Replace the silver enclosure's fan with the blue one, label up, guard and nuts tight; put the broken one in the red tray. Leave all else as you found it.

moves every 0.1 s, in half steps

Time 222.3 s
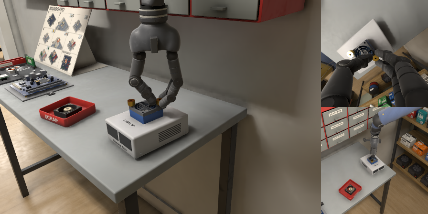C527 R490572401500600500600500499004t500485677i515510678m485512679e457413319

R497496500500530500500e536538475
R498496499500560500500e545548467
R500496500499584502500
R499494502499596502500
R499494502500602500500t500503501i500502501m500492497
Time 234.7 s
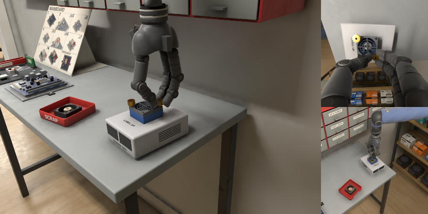C527 R490572400500600500580500559007t500484677i515513678m485512679e484455295

R497496497500516500500t500504497i500499499
Rt500507497
R497496497t500509498i500500499
Rt500506499m500496498
Rt500501500i500499500m500498500
Rt500498499i500500501m500501500
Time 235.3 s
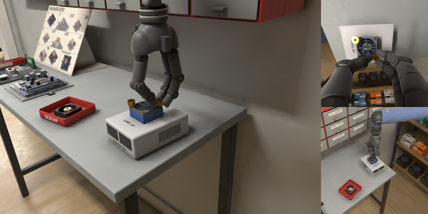C527 R490572400500600500582500557007t500485676i515515678m485513679e484455295

Rt500496499i500501500m500502500
R498494499500494500500t500496500i500503500m500503500
R498494499500468500500t500495500i500505500m500504500
R497494500500440500500t500495500i500507499m500509499e491476511
R498496499501418498500t500497500m500507499e484458513
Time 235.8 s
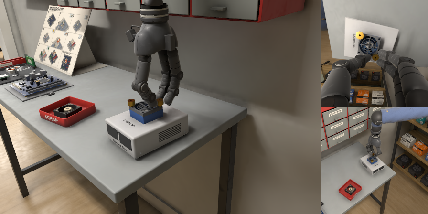C527 R490571400500600500561500579019t500478676i515520678m485519679e483453295

R498496499501408498500t500498501i500503500
R500496497500404497500
R500498497498402499500
R501496498500400500500
R500494500501402498500
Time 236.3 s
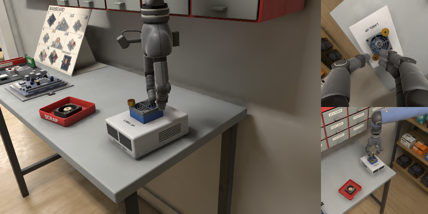C527 R491571400500600500474500596023t500477677i515522678m485522678e479444298

R500496500501402498500
R500496500498402499500
R499496502501402498500
R499496502501402498500
R500496500501402498500
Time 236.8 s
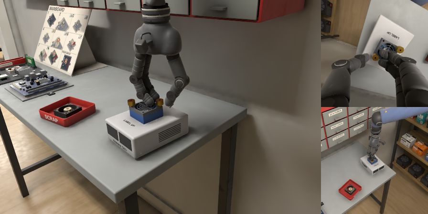C527 R492571400500600500407500537023t500477677i515522678m485522678e475436301

R499496502500404497500
R497496500498410499500e495496512
R496496502500416500500
R497498500500412500500
R496496502501406498500
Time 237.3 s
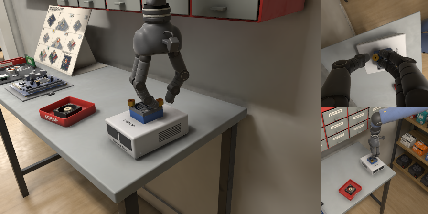C527 R492571401500600500411500454023t500477677i515522678m485522678e472431305

R496496502501402498500
R497496500501400498500
R496496502501398498500
R494498501501398498500
R496496499500396497500
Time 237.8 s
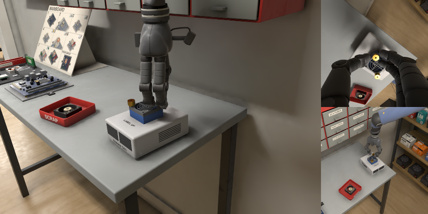C527 R491572401500600500486500401023t500477677i515522678m485522678e465422311

R494496498501396498500
R493496499500398500500
R494498498500398500500
R497498497501398498500
R497496497501398498500
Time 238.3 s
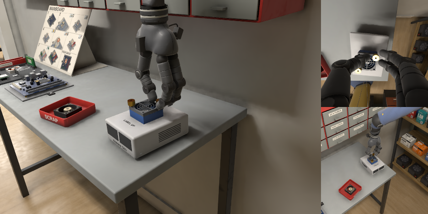C527 R491572401500600500574500432023t500477677i515522678m485522678e458414319

R495496496501398498500
R495496496501404498500e493494518
R498496496500416500500e521518487
R500496497500440500500e532530477
R500498497500472500500
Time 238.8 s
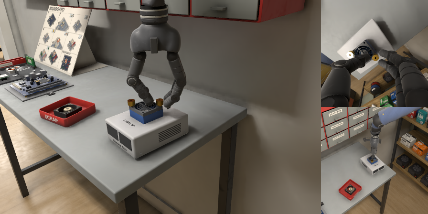C527 R491572400500600500600500499023t500477677i515522678m485522678e457413319

hold
hold
hold
Rt500507500i500495501m500495501
hold
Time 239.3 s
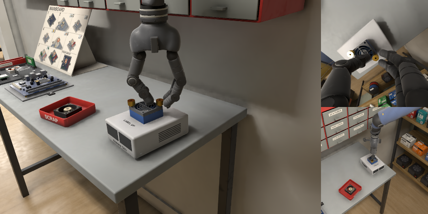C527 R490571401500600500600500500019t500480677i515520679m485521679e457413319

Rt500508500i500495501
Ri500493499m500493499
Rt500505500i500493499m500493499
Rt500507499m500494499
Rt500508498i500495499m500493499
Rt500510496i500493497m500492498
Rt500510495i500491497m500491498
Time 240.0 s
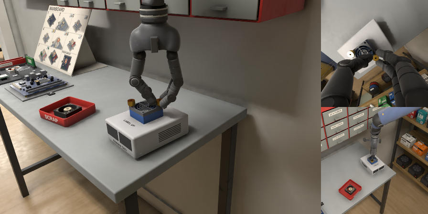C527 R490571401500600500600500499005t500485677i515512678m485513679e457413319

Rt500510494i500490496m500490496
Rm500489496
Rt500511494m500490496
R497496497500504500500e512514495
R496496499500530500500e537538471
R497496500500560500500e545548465
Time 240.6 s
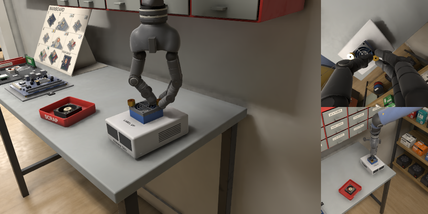C527 R490572401500600500599500484004t500485676i515509678m485512679e460416316

R498496499500584500500
R497496500500598500500t500502501i500502501m500492497
R499496502500602500500t500503501i500504501m500494497
R497496500500600500500t500505501i500504501m500495498
R497496500500598500500t500507500m500496498
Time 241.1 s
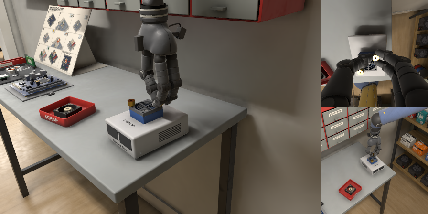C527 R491571401501600500549500413006t500484678i515512678m485513679e468425309

R500498500499598502500t500509498
R498498499500596503500t500510496i500500501m500496499
R500498497500592500500t500500497i500497499e527540483
R498498496500586500500t500496498i500495498m500496499
R497498497500588500500t500496498i500493498e511520499
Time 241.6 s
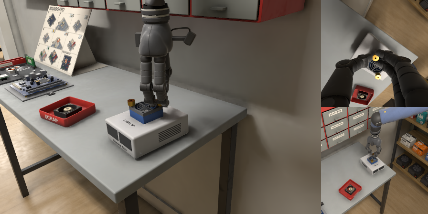C527 R491572401500600500465500406007t500483677i515511678m485513679e473433304

R498496499500594500500t500500497i500493498m500498499
R497496500500596500500t500504497i500495498m500498499
R498498499500598500500t500508498i500497498
R500496500502598501500
R498496499502598501500t500504502i500503501
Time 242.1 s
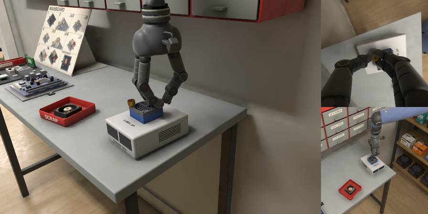C527 R492572400500600500404500471005t500484676i515509677m485514679e477439301

R497496500500598500500t500505502i500505502
R496496499499598502500i500505502
R496498499502598501500t500506500m500497499
R496498499500598500500t500507498
R494498498499598502500t500508496i500498499m500498499
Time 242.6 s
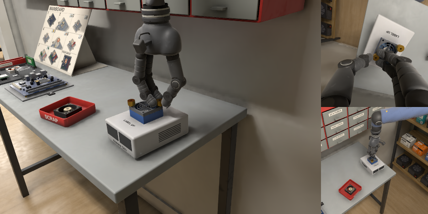C527 R492571400501600500419501559006t500486679i515514680m485514679e480446298

R493498499502598501500e515534492
R494498498502596501500
R494498501502596501500
R494498501500594500500
R494496501500594500500t500500498i500494498
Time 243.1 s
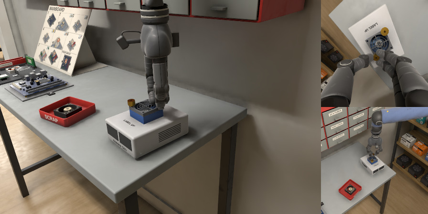C527 R491572399501600500496500600006t500486677i515514679m485515679e482452295

R493496502500594500500i500491497e510526498
R496498502502594501500t500500497i500490497
R497498500502594501500t500503497i500490496m500498499
R496496499500588500500t500505497e502502504
R494496501500576500500t500508498
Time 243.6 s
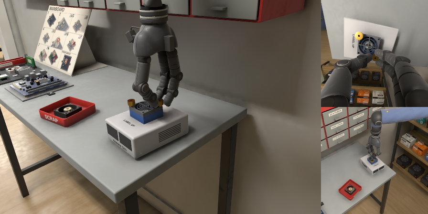C527 R490572400501600500573500569006t500483676i515510678m485514679e484455295

R496494499500550500500
hold
R497496497t500503501i500501500
Rt500504501
Rt500505501
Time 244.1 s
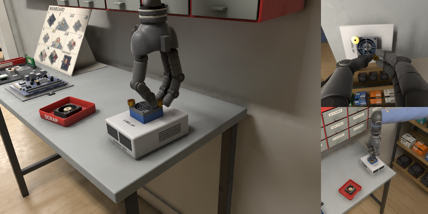C527 R490572400500600500582500557006t500485678i515512679m485515679e484456295

Rt500502500m500499500
R498498499500500500500t500498499m500500499
R500498500t500497498i500499499m500501499
Rt500495499i500501500m500503500
Rt500495499i500503499m500505500
